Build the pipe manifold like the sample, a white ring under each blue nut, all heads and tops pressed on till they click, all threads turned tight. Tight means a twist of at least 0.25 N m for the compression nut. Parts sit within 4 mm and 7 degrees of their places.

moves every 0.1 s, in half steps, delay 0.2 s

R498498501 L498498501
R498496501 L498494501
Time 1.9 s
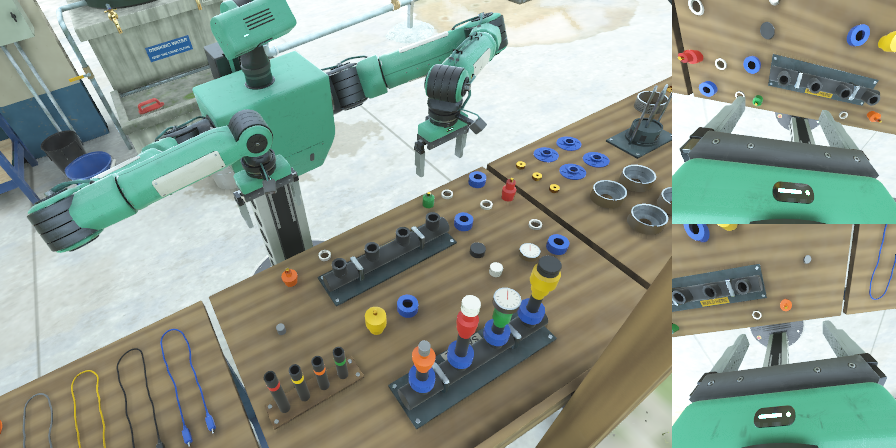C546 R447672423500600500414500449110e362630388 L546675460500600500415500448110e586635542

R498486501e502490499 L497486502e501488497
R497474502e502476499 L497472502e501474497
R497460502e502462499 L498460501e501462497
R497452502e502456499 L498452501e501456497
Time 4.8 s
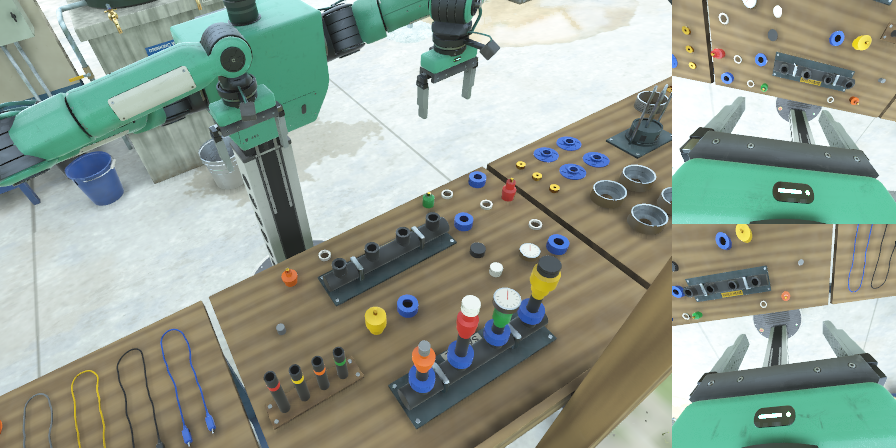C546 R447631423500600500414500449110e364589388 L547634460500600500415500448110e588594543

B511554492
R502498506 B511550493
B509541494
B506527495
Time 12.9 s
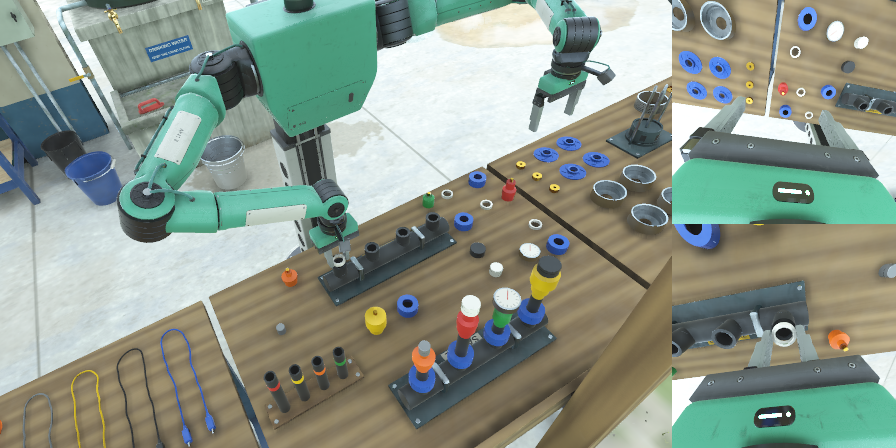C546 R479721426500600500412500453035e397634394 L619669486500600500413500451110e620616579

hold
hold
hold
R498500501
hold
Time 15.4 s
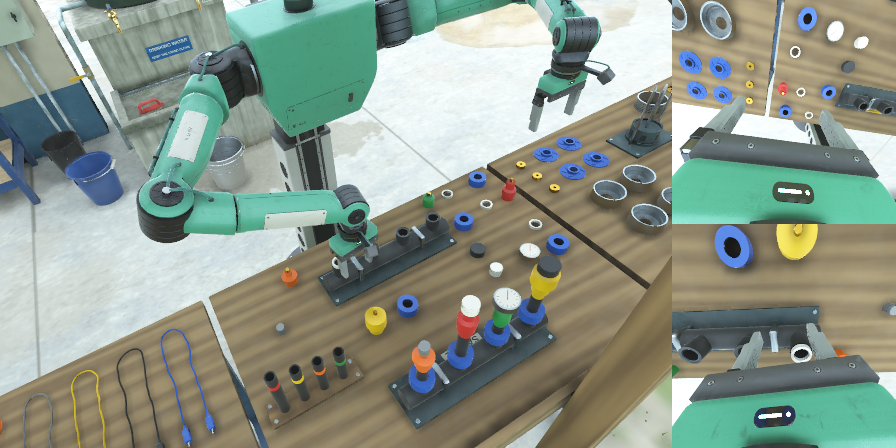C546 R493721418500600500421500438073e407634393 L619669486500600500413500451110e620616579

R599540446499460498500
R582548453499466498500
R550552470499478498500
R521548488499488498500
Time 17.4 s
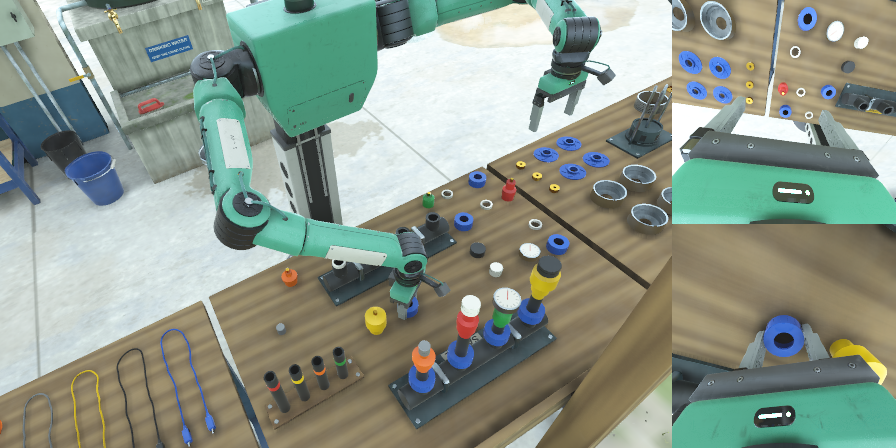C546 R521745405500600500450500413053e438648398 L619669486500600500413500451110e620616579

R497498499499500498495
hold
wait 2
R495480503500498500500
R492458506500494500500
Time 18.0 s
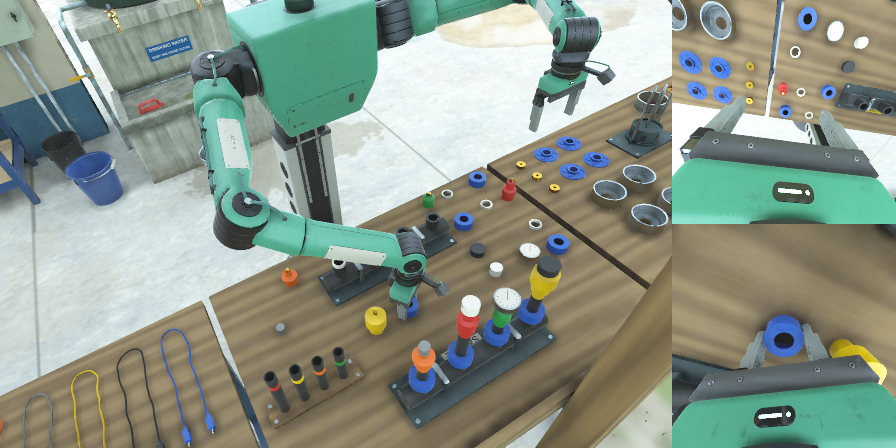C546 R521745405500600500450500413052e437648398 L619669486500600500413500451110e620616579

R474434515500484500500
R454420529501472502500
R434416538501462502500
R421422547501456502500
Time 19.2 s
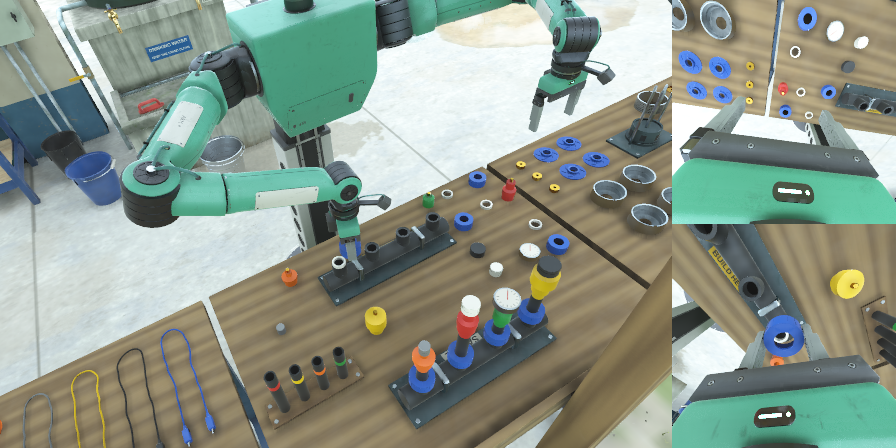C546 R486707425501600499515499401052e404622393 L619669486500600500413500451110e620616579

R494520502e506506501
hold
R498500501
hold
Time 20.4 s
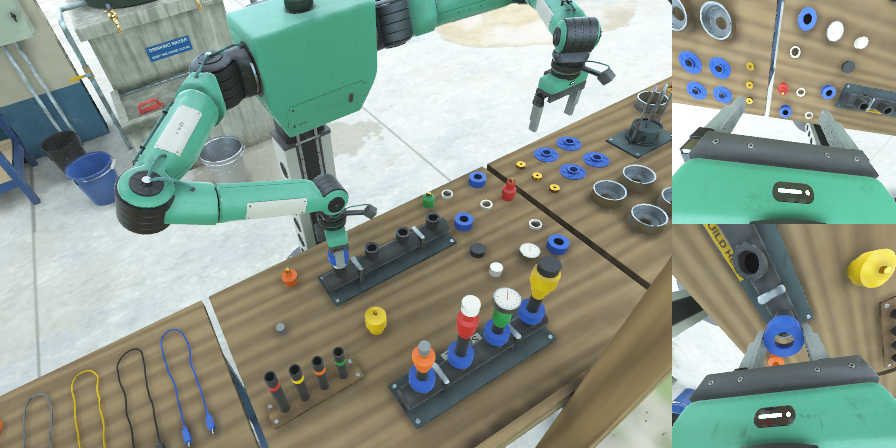C546 R479718427500600500520500402052e399627393 L619669486500600500413500451110e620616579

R498522501
R498512501
hold
hold
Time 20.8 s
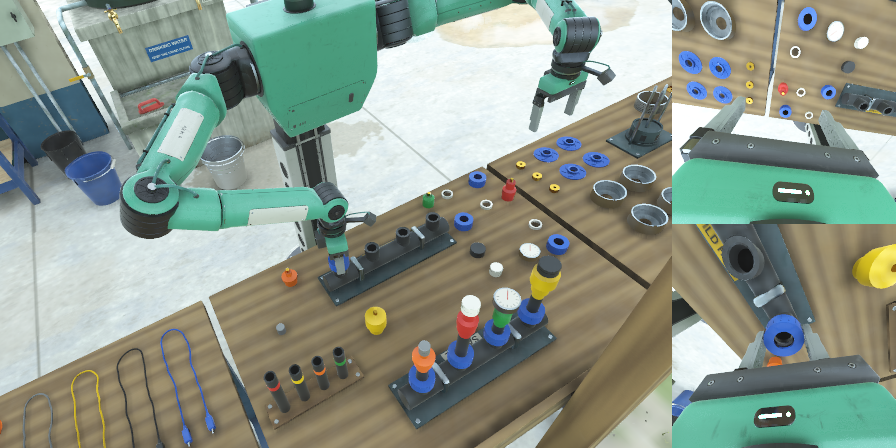C546 R478723426500600500519500402052e399630394 L619669486500600500413500451110e620616579

hold
R497504502500528500500
R497504502500558500500
R497504502502588499500e492518503
R497504502501606497500
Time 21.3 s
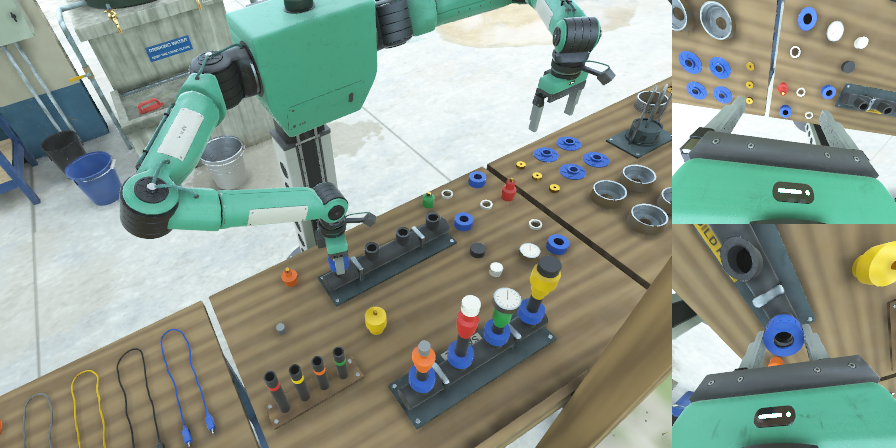C546 R478723426500600500512500401052e399631394 L619669486500600500413500451110e620616579

R497504502499616498500
R497504502499618498500
R497504502502616499500
R497504502502618499500
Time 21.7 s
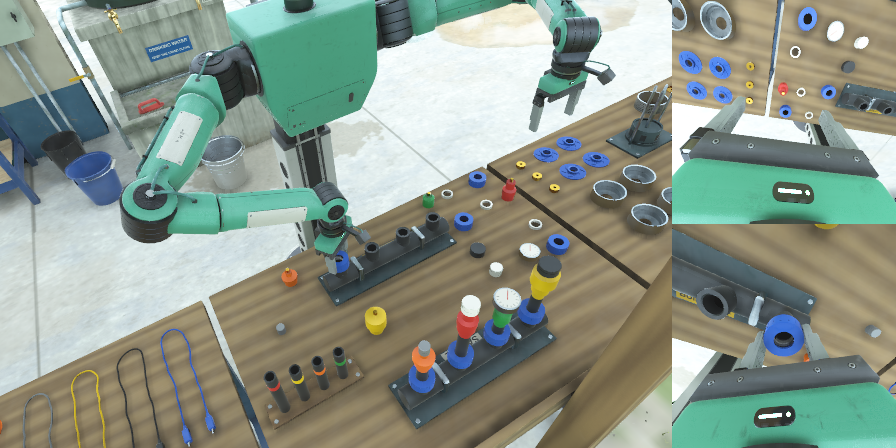C546 R479723426500600500444500417052e397635394 L619669486500600500413500451110e620616579

R497504502499618498500e493530507
R497504502499618498500
R497504502501618497500
R497504502501618497500e490528510
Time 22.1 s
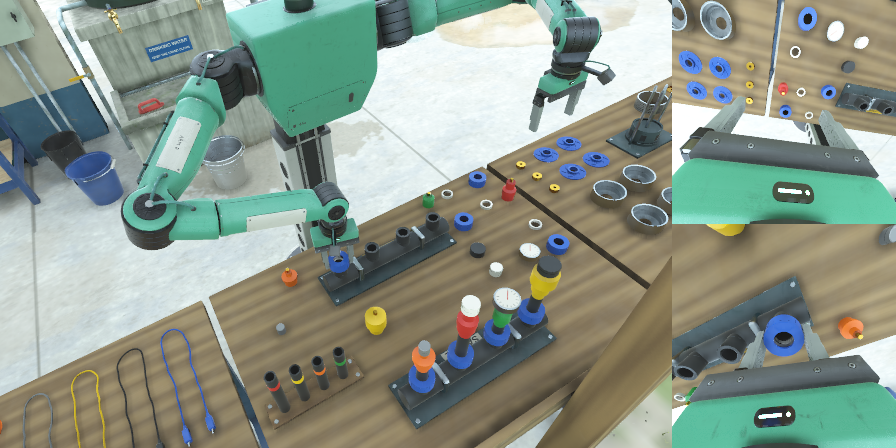C546 R479723426500600500403499477052e395642396 L619669486500600500413500451110e620616579

R497504502499616498500
R495504503499616498500
R495504503499618498500
R495504503499618498500
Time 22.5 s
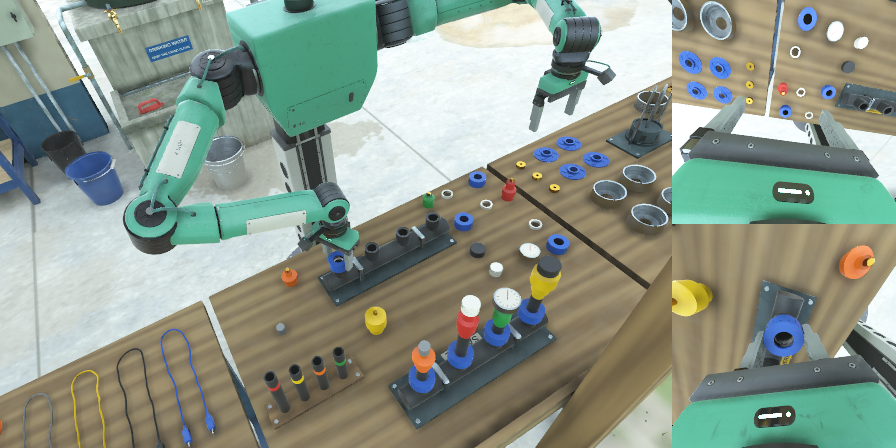C546 R479723426499600500425499566052e393647397 L619669486500600500413500451110e620616579

R495504503499618498500e491528511
R496504505499618498500
R496504505499618498500
R496504505499616498500
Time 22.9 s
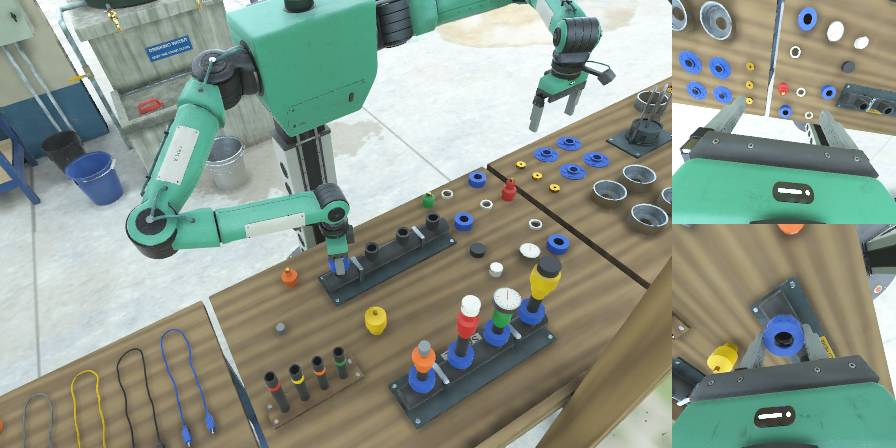C546 R479723426499600501501499600052e391654400 L619669486500600500413500451110e620616579

R496504505500616500500e496530512
R497504507500618500500
R497504507500618500500
R497504507500616500500
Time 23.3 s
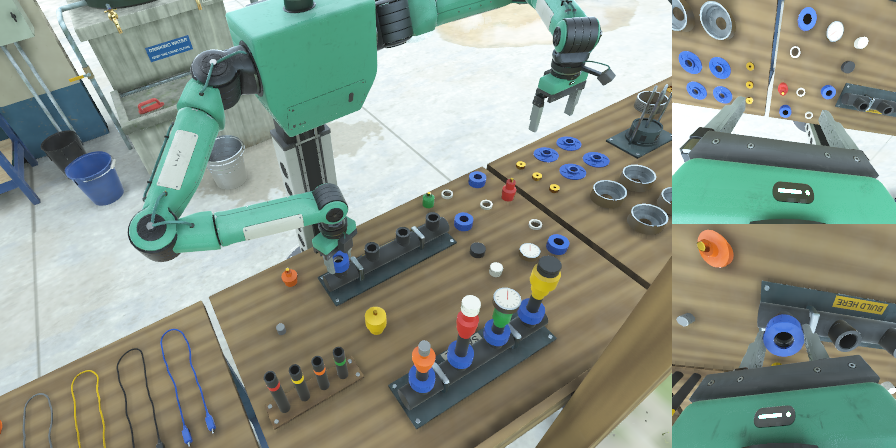C546 R479723426500600501575500566052e389660403 L619669486500600500413500451110e620616579

R497504507500616500500e499532516
R498504508500618500500
R498504508500618500500
R498504508500614500500
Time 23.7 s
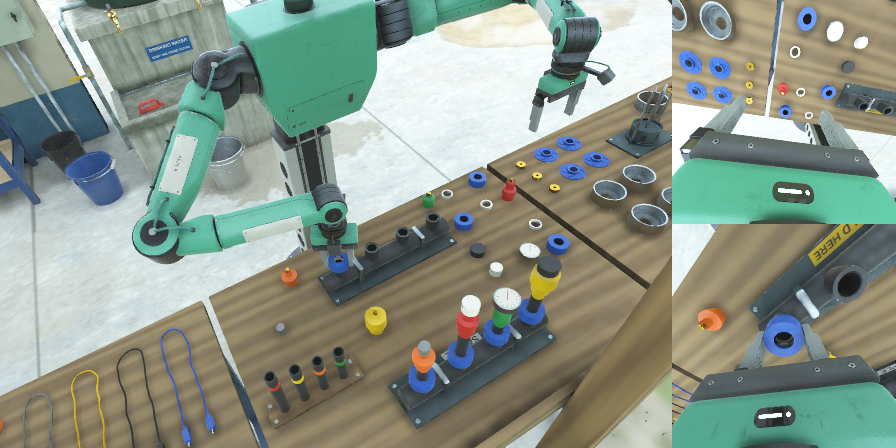C546 R478723426500600500600500497052e387666406 L619669486500600500413500451110e620616579

R500504507502598499500e500528517
R500504507501576497500
R500504507499544498500
hold
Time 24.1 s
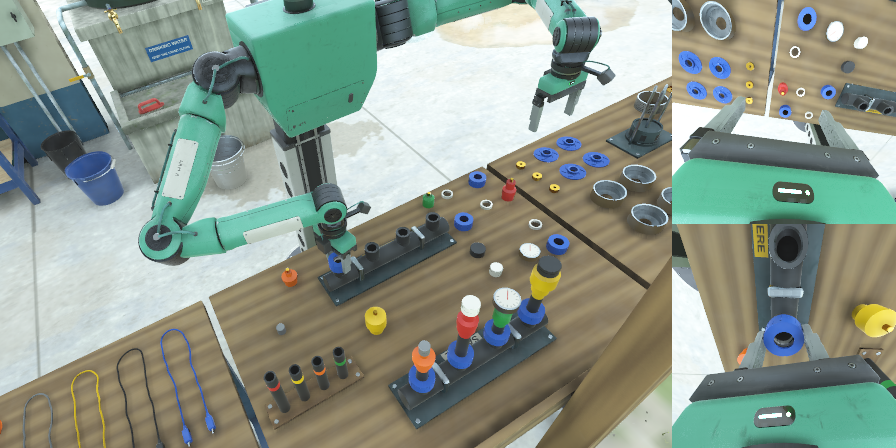C546 R478723426500600500559500420052e387673410 L619669486500600500413500451110e620616579

hold
hold
R498498501500500500500
hold
hold
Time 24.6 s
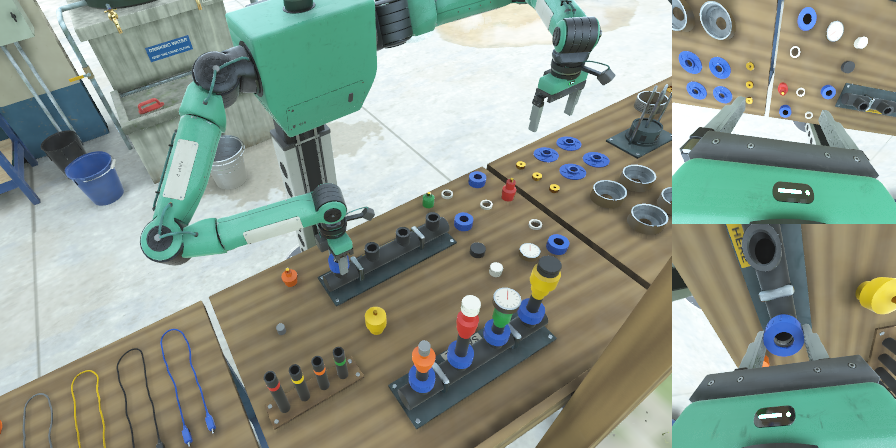C546 R478723426500600500543500410052e387674411 L619669486500600500413500451110e620616579

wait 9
R498498501500500500511
hold
hold
hold
hold
hold
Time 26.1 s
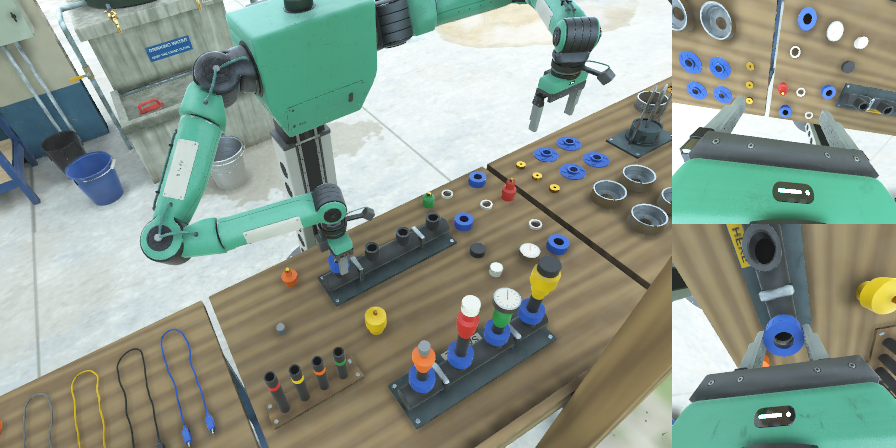C546 R478723426500600500543500410052e387674411 L619669486500600500413500451110e620616579

R497500502500498500500
R496500501500474500500
R496500501502446499500
R497498499502416499500
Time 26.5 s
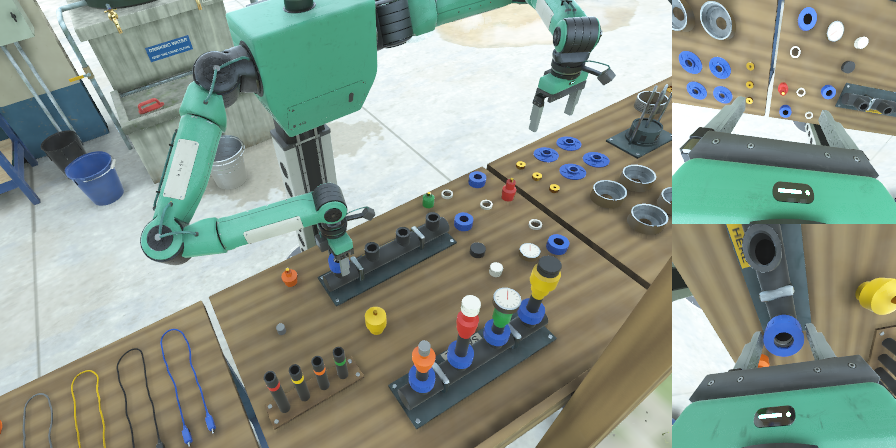C546 R478723426500600500543500410063e387674410 L619669486500600500413500451110e620616579

R497500499500396500500
R497498499500386500500e505464479
R496498501500384500500
R497498499500384500500
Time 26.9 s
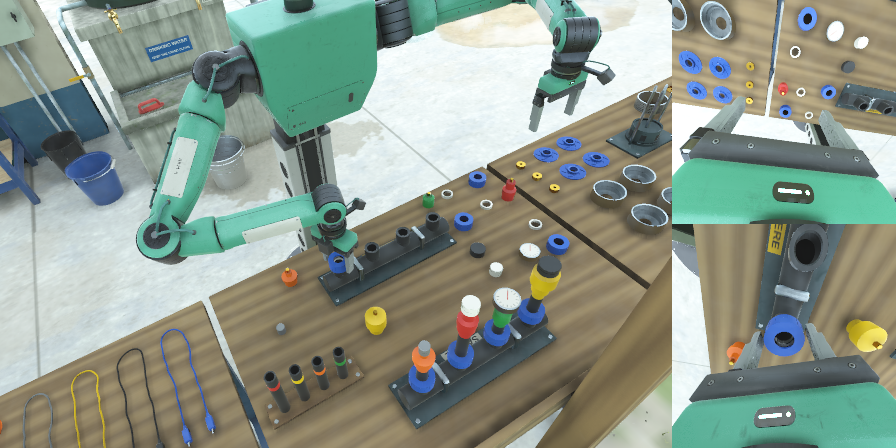C546 R478724426500600500585500447063e387670408 L619669486500600500413500451110e620616579

R498500501500384500500
R498498501500384500500e508468483
R496498501500384500500
R496498501500382500500
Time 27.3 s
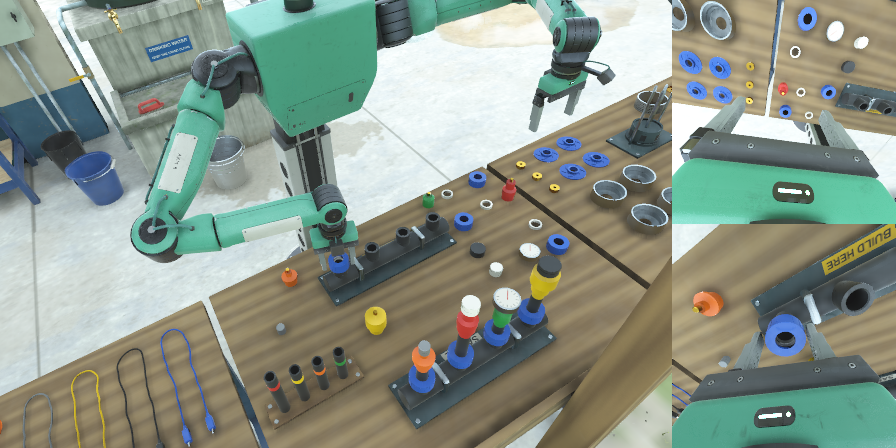C546 R478724426500600500596500529063e388663404 L619669486500600500413500451110e620616579

R498498501500384500500
R498498501500384500500
R497500499500382500500e510468486
R497500499501382502500
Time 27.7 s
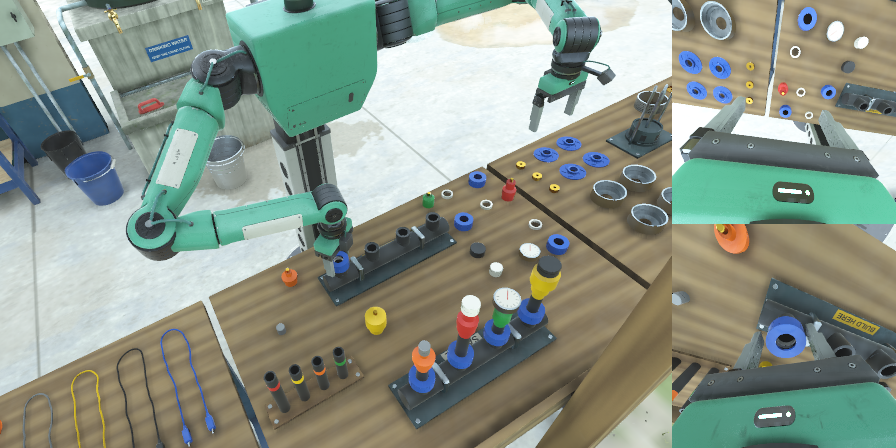C546 R478723426500600500541500591063e389657401 L619669486500600500413500451110e620616579

R497498499501384502500
R498498501500384500500
R496498501500384500500
R496498501500384500500e510468490
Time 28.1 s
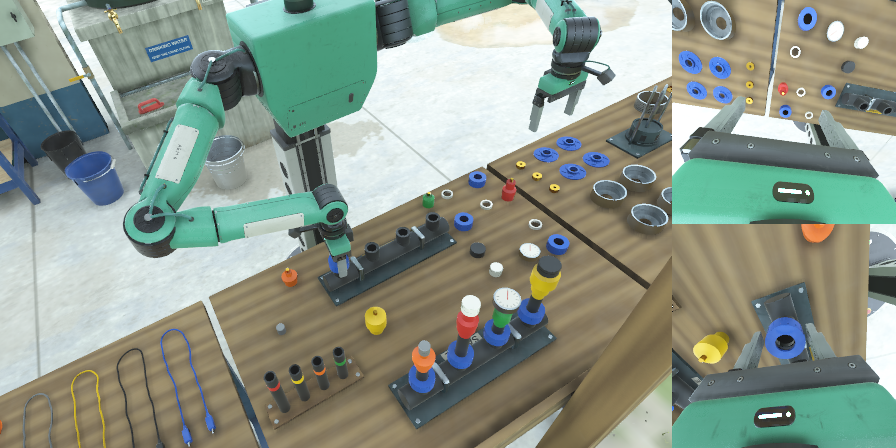C546 R478724426499600500467500594063e391651399 L619669486500600500413500451110e620616579

R498498501501384502500
R498498501501384502500
R498500501501384502500
R497498499500382500500
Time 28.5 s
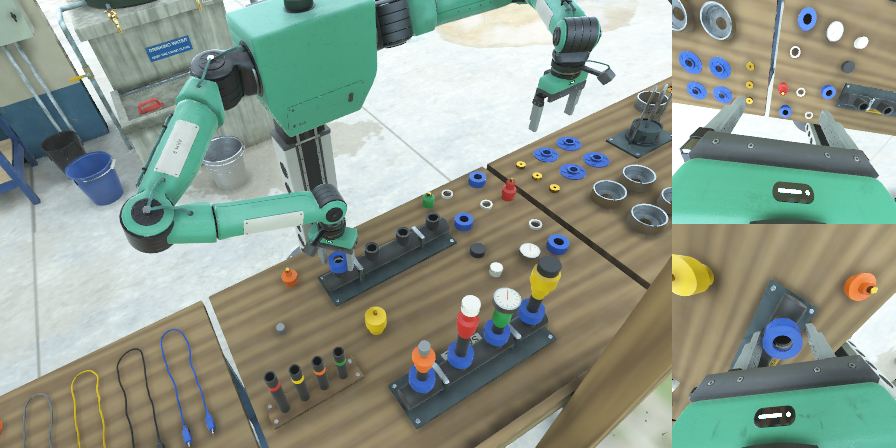C546 R478723426500600499404500527063e393645397 L619669486500600500413500451110e620616579

R497498499500382500500e512470492
R496498501500384500500
R498498501500384500500
R498498501501384502500
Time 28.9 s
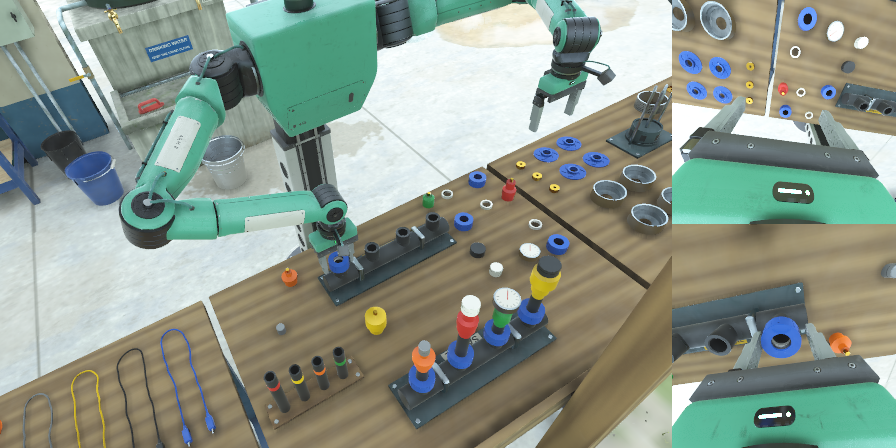C546 R478724426500600499417500445063e395639395 L619669486500600500413500451110e620616579

R498498501501386502500e517470493
R497498499500400500500
R497498499500420500484
R496500501500454500500
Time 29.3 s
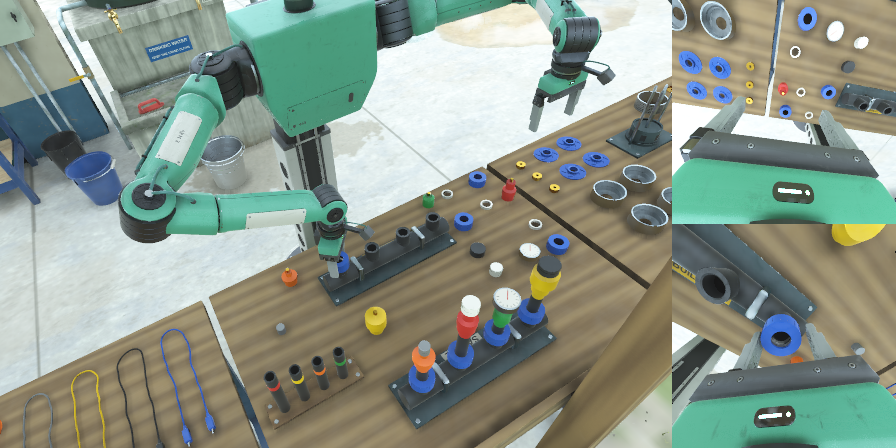C546 R478724426500600500487500401063e397633394 L619669486500600500413500451110e620616579

hold
hold
R498498497497504499500
R498498497497526499500
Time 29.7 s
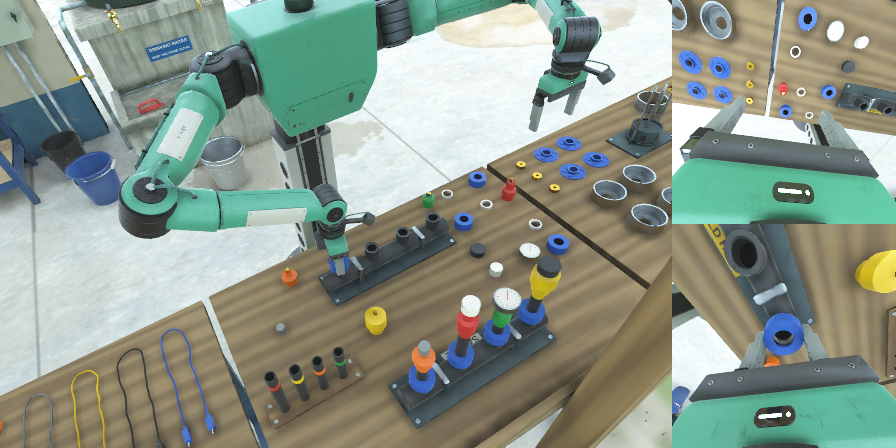C546 R478724426500600501525501403052e398631394 L619669486500600500413500451110e620616579

R498500497499556498500
R498500497499586498500
R498500497497608499500e492520503
R498500494497618499500
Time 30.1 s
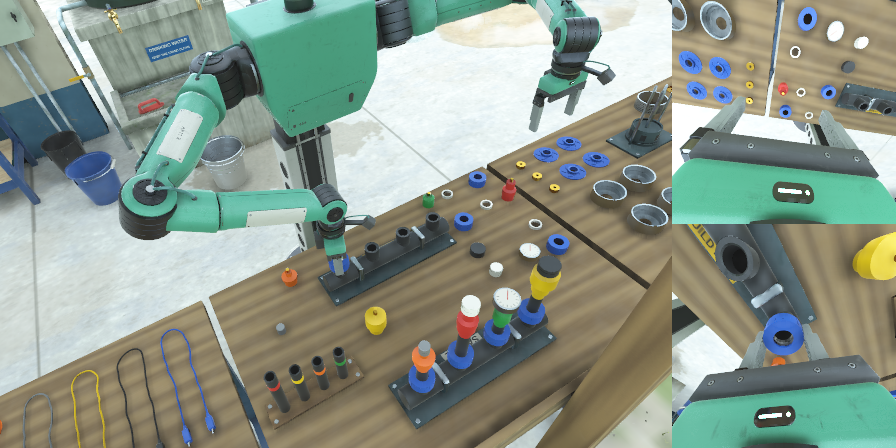C546 R478724426500600501506501400052e398632394 L619669486500600500413500451110e620616579

R498500494497620499500
R497500492497620499500
R497500492498620501500
R496500491498622501500e492524506
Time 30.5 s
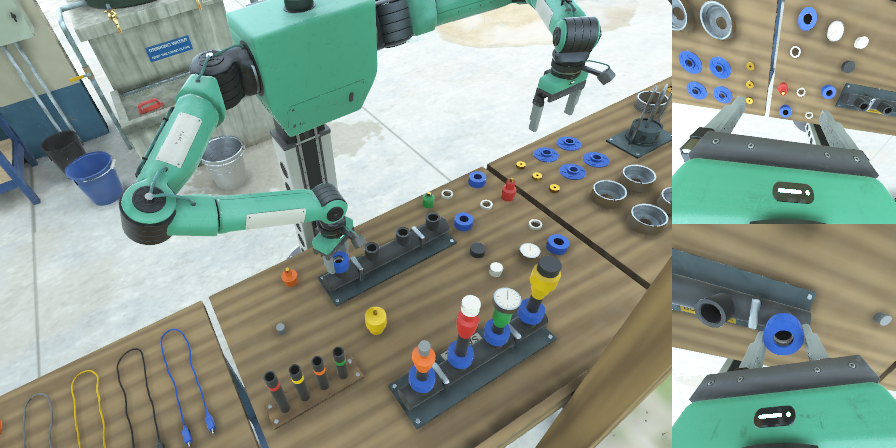C546 R478724427500600500433500426052e396638395 L619669486500600500413500451110e620616579

R496500491497622499500e489520505
R493500490497622499500
R493500490498622501500
R492500491498620501500
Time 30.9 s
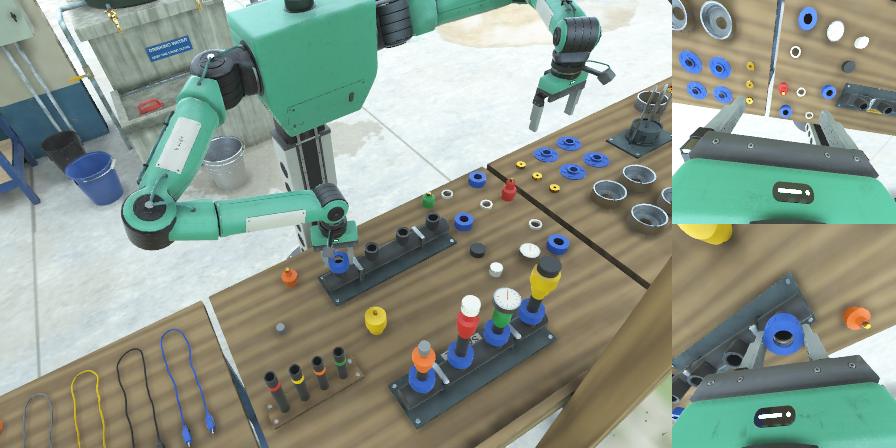C546 R479724427500600501400500502052e394643396 L620669486500600500413500451110e620616579

R490500492498620501500
R490500492498622501500e490526510
R488500494498622501500e491522508
R488500494498620501500
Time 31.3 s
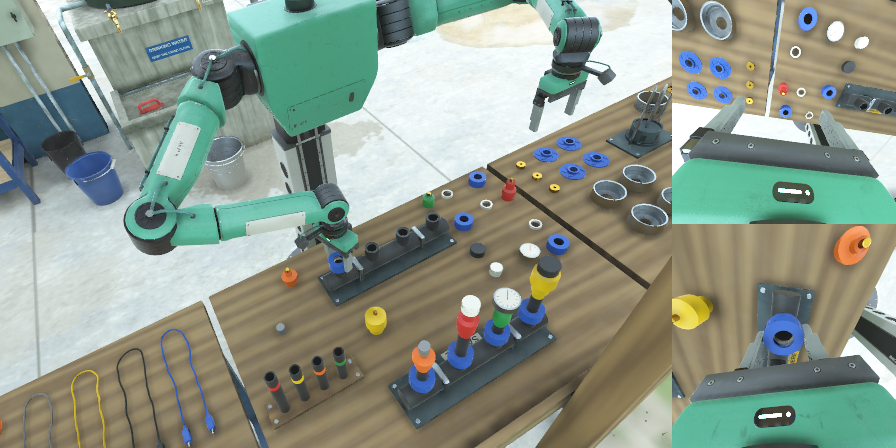C546 R479724427500600501436500577052e392650398 L620669486500600500413500451110e620616579

R488500496498620501500
R488500496498620501500
R487500499500622500500
R488500501500622500500e492526513
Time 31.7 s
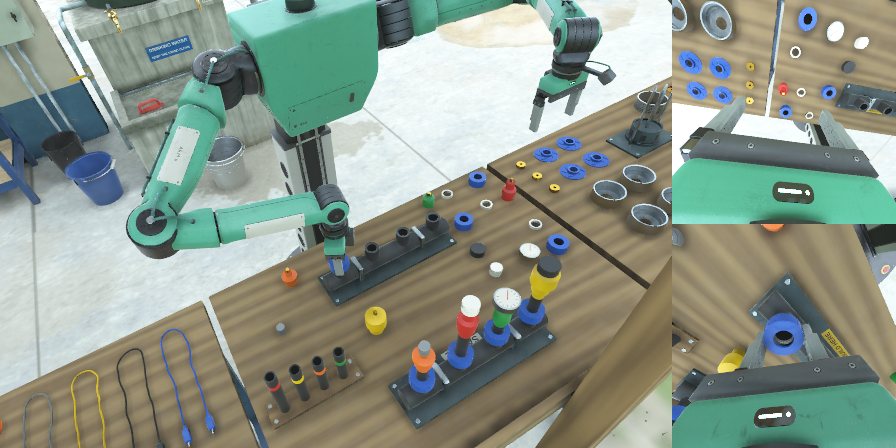C546 R479724426500600501517499599052e390655401 L620669486500600500413500451110e620616579

R488500501500620500500
R489500502500620500500
R491500504500620500500
R491500504500620500500
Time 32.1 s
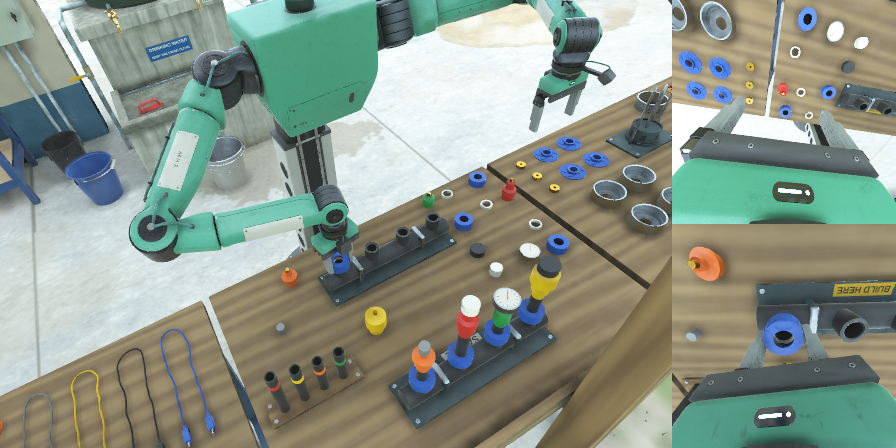C546 R479724425500600500586500551052e388661403 L620669486500600500413500451110e620616579

R493500505500620500500e497530517
R493500505500620500500e497528517
R496500505502618499500e498532518
R498500504500602500500
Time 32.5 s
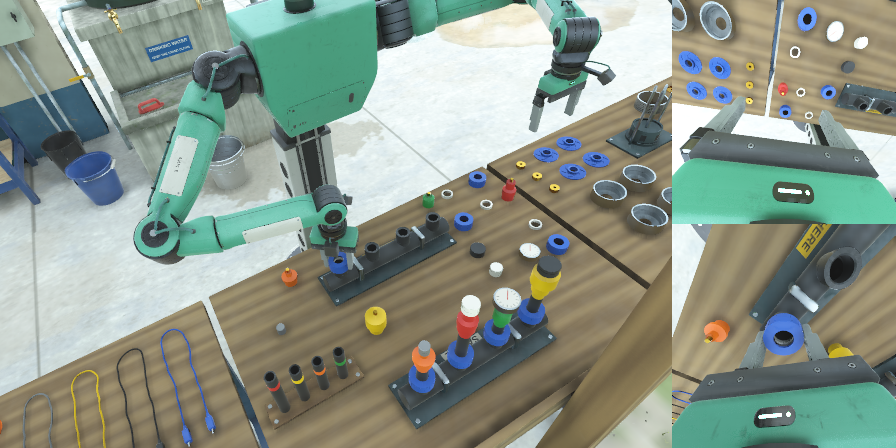C546 R478724425500600500595500468052e387668407 L619669486500600500413500451110e620616579

R498500504499582498500
R499500503499550498500
hold
hold
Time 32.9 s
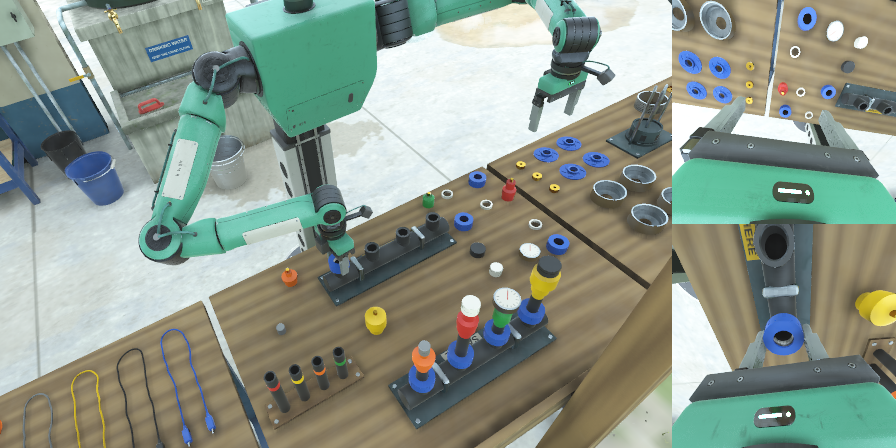C546 R478724425500600500549500413052e386674410 L619669486500600500413500451110e620616579

R498498501500500500500
hold
hold
hold
